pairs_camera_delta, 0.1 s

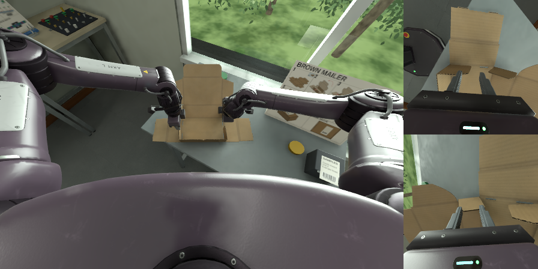R 121 -123 721, -1 -11 99, 0 99 11, 40. L -119 -56 684, 0 36 93, -1 -93 36, 41. Base. Head 0 63. Camera 680, 0 -45 -89

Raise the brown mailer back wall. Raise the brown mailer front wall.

R: position x=+3 y=+20 z=+3 rotation rx=-6.1 ry=+0.3 rz=-0.5 grip=+1 | L: position x=-1 y=-5 z=+10 rotation rx=+8.9 ry=-0.2 rz=+0.1 grip=+1 | base forward=+0 left=+0 turn_left=+0.0 | head pan=+0.1 tilt=-0.1
